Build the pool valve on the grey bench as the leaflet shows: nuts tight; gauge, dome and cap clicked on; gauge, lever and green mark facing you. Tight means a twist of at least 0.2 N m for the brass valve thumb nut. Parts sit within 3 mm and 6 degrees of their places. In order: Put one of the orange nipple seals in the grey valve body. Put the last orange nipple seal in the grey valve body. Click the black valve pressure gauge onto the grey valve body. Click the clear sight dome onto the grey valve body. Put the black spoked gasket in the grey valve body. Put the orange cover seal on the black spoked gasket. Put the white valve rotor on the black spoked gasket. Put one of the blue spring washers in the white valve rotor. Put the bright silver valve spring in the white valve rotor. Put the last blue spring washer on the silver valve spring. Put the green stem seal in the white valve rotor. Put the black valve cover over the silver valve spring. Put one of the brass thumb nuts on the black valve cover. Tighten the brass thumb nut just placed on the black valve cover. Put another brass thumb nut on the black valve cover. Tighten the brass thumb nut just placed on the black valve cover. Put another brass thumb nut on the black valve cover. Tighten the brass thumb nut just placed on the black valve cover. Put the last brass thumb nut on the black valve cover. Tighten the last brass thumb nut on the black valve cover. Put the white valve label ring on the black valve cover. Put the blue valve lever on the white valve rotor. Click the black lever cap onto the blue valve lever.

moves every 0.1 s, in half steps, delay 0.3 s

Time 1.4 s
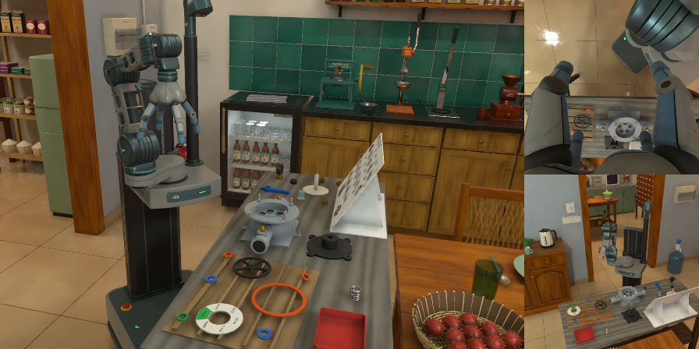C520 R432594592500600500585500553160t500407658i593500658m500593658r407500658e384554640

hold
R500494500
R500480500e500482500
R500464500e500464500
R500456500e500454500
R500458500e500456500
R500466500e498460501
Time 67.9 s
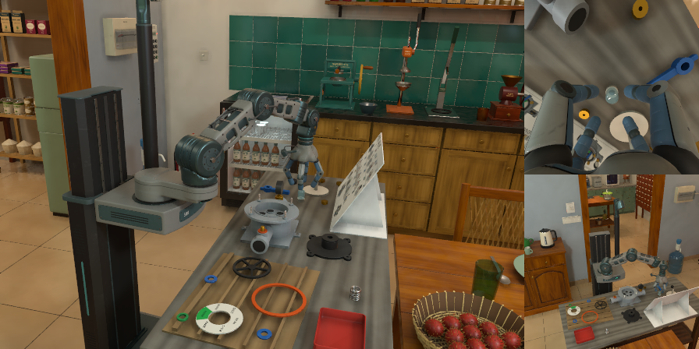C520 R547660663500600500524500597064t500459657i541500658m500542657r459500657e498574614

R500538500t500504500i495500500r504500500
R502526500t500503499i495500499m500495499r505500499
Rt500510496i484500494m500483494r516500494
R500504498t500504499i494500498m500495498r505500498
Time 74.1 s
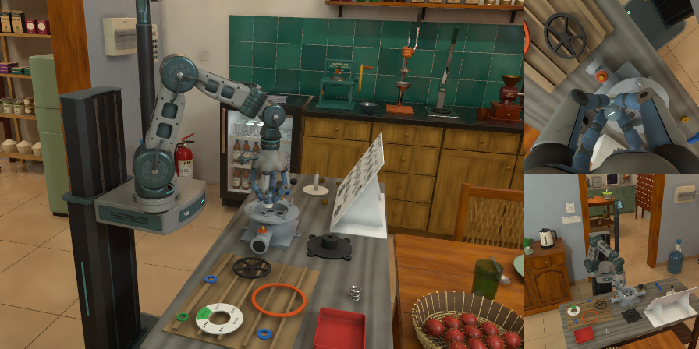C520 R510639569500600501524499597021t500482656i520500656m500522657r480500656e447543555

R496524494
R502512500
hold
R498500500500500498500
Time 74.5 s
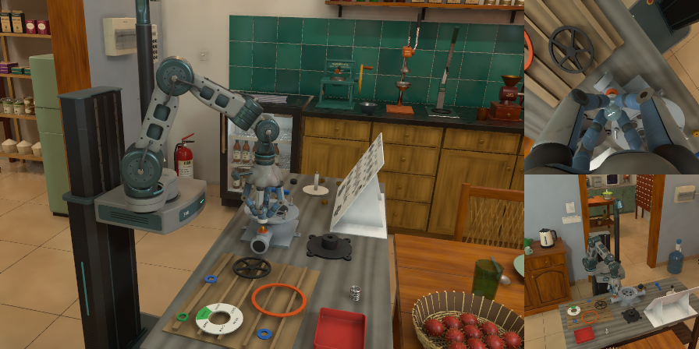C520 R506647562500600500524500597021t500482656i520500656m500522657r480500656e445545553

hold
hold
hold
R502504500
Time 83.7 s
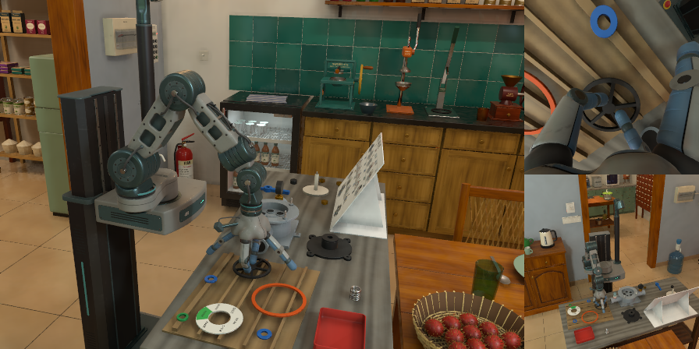C520 R498672529501600500531500595022t500480658i624500638m500521657r376500638e452552541

Rt500506497i499500501m500490495r503500503
Rt500510494i496500504m500484491r507500506
Rt500512493i494500505m500482490
Rt500512494i493500505m500482491r507500505
Rt500508496i493500505m500487493r507500505
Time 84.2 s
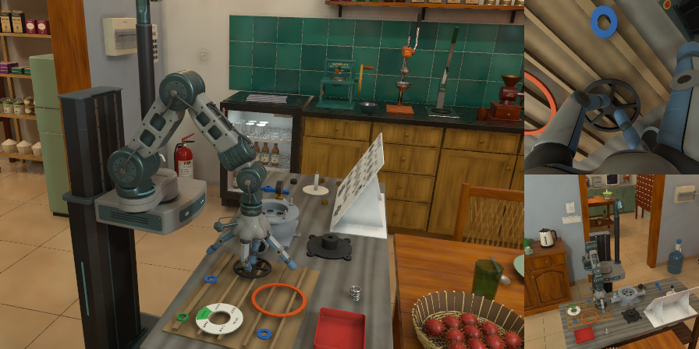C520 R498672529501600500531500595017t500483658i624500638m500519658r376500638e452552541

Rt500504499i493500505m500493497r507500505
Ri497500502r506500504
hold
R500494500i499500501r501500500
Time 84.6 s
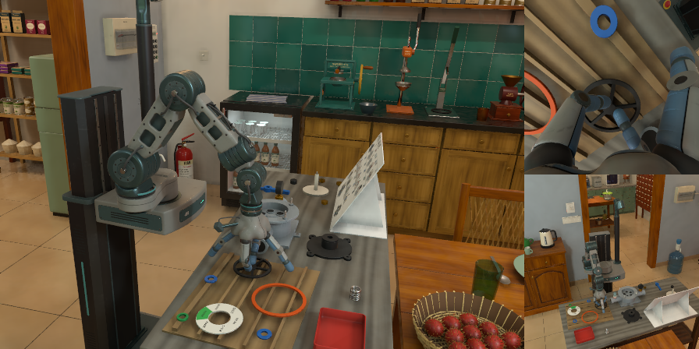C520 R498672529501600500531500595014t500485657i617500644m500518657r385500645e452552541

R500480500i500500501r498500499
R500466500
R500456500t500503498i499500501m500496498
R500462500t500503499i497500502m500496499r501500501
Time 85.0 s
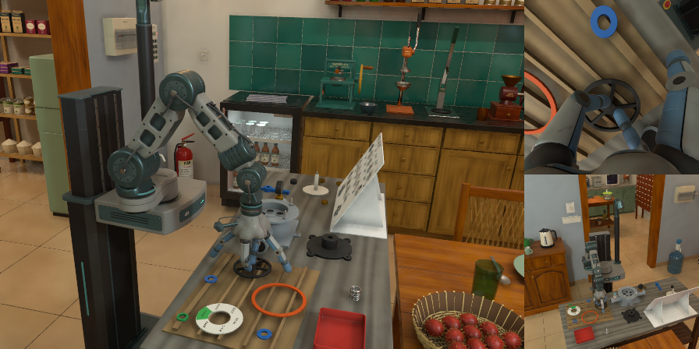C520 R498671529501600500531500595015t500484658i613500646m500518657r390500649e451552541

Rt500501502i511500491m500502504r488500490
hold
Rt500501502m500502503
Rt500504501m500497501
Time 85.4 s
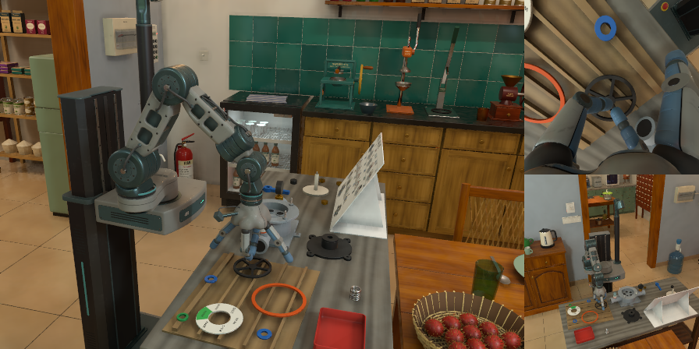C520 R498664529501600500531500595003t500489655i613500647m500511654r388500648e446549542

Rm500495500
Rt500503500m500495500
hold
R500498500t500503498m500497498
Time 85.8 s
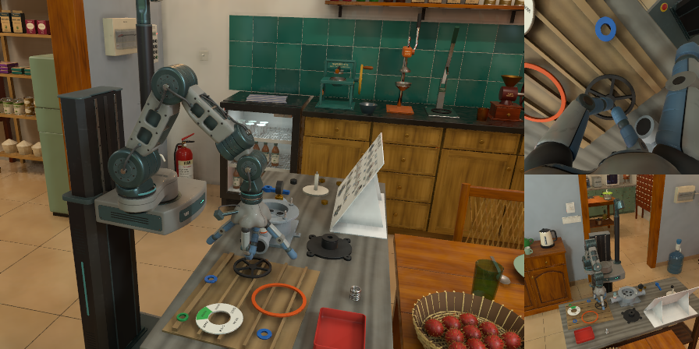C520 R498663529501600500531500595002t500491658i624500639m500512657r377500638e446549542

R500494500t500498499m500502498
R502490502t500489499m500509499
R502496502t500484500m500513500
R502502502t500486500m500512500
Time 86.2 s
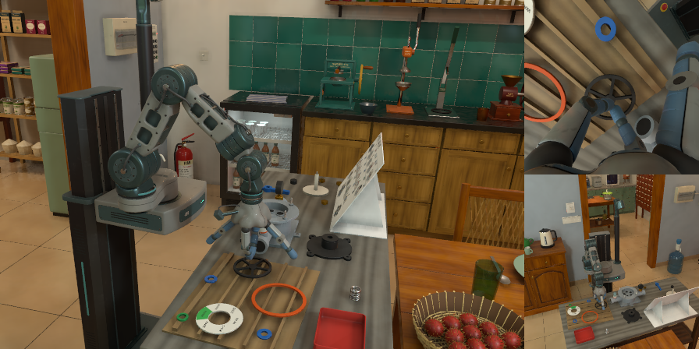C520 R498663529500600500531500595000t500493658i624500638m500509658r376500638e446549542

R500508500m500508500
R500508500m500504500
R500506500
hold
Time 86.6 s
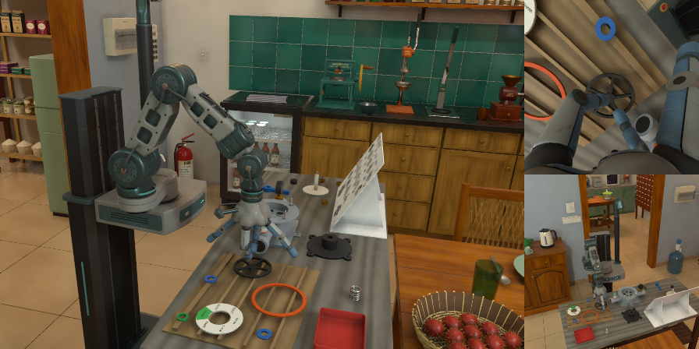C520 R498662529501600500531500595017t500482657i624500638m500518657r376500638e446548542

hold
hold
hold
R500512500
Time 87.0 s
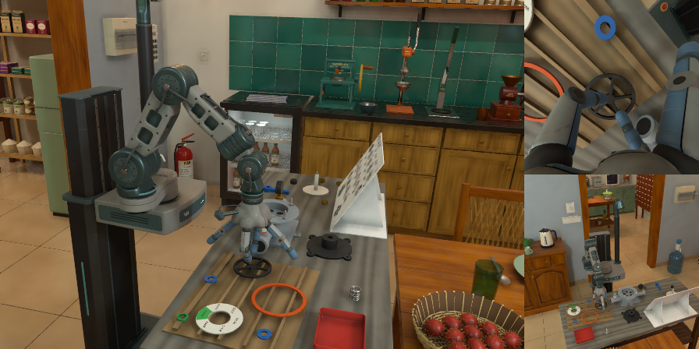C520 R498663529501600500531500595028t500477657i624500638m500524657r376500638e447549542

R500524500500500502500
R500534500
R500536500
R498530500
R500518500
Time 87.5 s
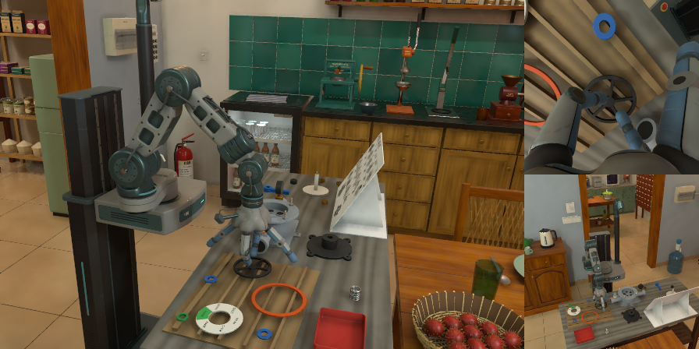C520 R498667529500600500531500595028t500477657i624500638m500524657r376500638e449550542

R502508500
hold
R500500500
hold
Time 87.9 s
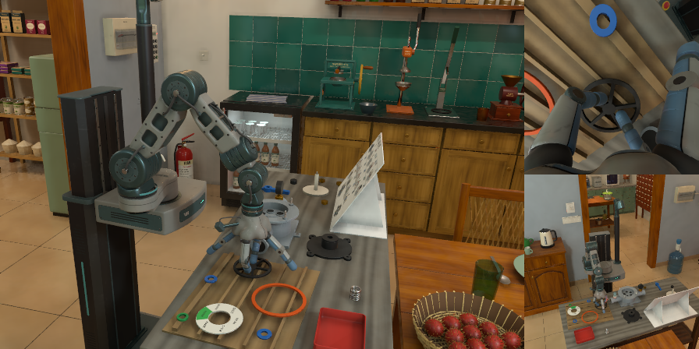C520 R498672529499600500531500595028t500477657i624500638m500524657r376500638e453552541

hold
Rt500504500m500496500
hold
Rt500505500m500496500
Rt500505500m500496500
Rt500505500m500495500
Rt500501500m500499500
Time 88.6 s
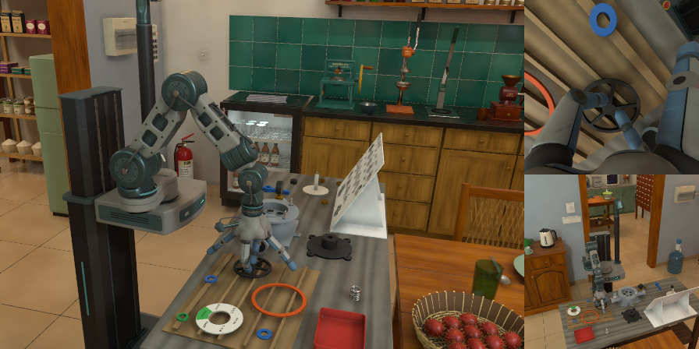C520 R498672529500600500531500595023t500479657i624500638m500521657r376500638e453552541

Rt500504497i498500502m500493496r501500502
Rt500509495i494500505m500486493r504500503
Rt500512493i493500506m500482490r507500506
Rt500509495i493500506m500485492
Rt500506498i493500505m500491496r507500505
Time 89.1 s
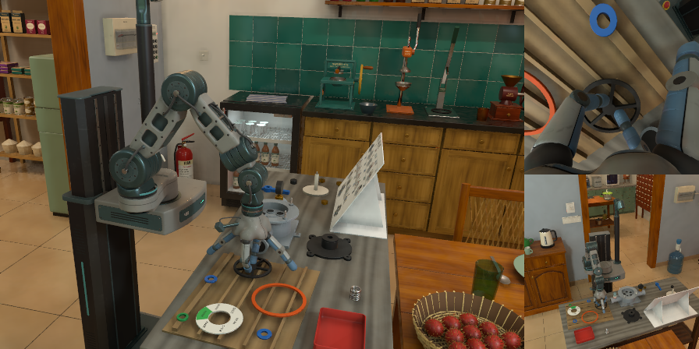C520 R498672529500600500531500595019t500482658i624500638m500519658r376500638e453552541

Rt500504499i493500505m500493497r507500505
Ri493500505r507500505
Ri493500505r507500505
Ri493500505r507500504
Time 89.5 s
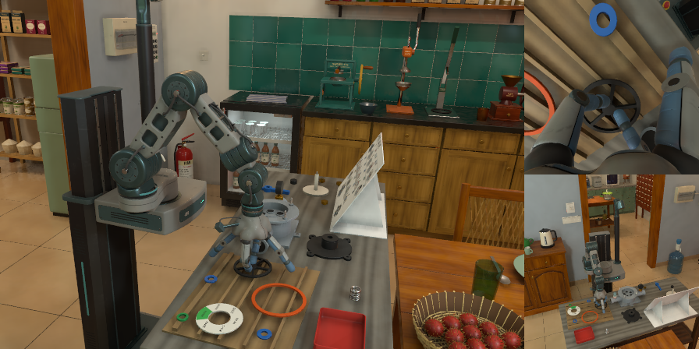C520 R498672529500600500531500595016t500483657i616500645m500518657r383500644e453552541

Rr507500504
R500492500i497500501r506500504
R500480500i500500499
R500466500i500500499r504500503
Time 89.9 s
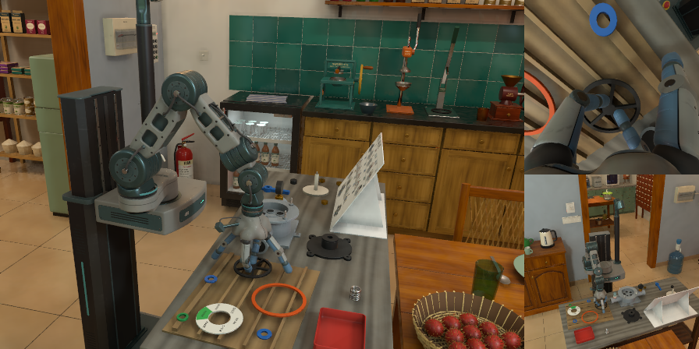C520 R498672529500600500531500595017t500482657i608500651m500518657r391500649e453552541

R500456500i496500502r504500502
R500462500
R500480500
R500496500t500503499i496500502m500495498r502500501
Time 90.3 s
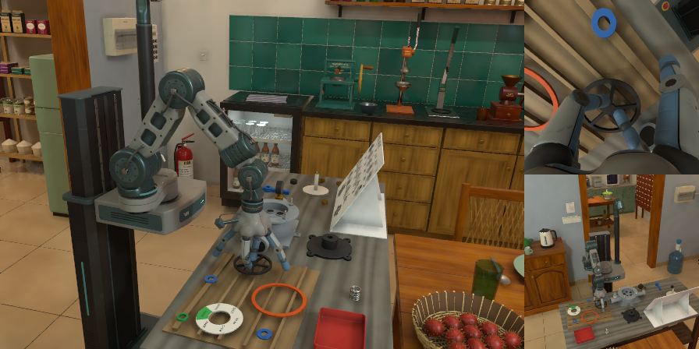C520 R498668529500600500531500595017t500482657i605500652m500518657r397500653e450550541

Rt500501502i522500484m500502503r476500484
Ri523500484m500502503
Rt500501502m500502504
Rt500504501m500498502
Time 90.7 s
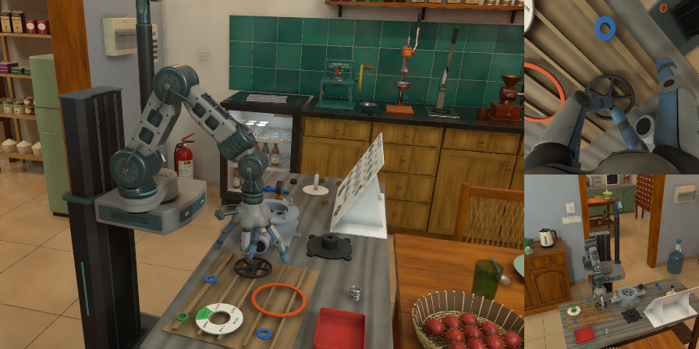C520 R498663529500600500531500595006t500487656i601500654m500512654r400500654e447548542

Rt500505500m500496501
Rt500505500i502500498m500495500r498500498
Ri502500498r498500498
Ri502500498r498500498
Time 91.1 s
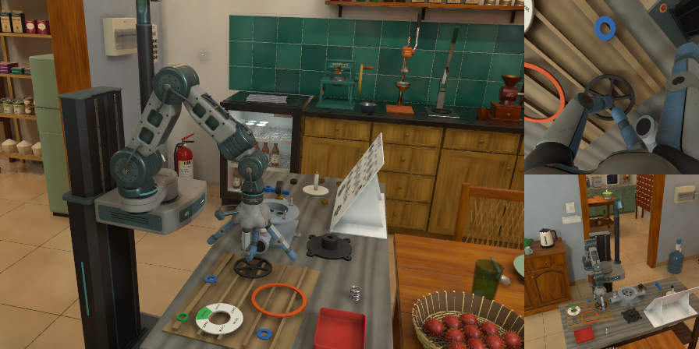C520 R498663529500600500531500595005t500489658i623500639m500513658r377500639e447548542

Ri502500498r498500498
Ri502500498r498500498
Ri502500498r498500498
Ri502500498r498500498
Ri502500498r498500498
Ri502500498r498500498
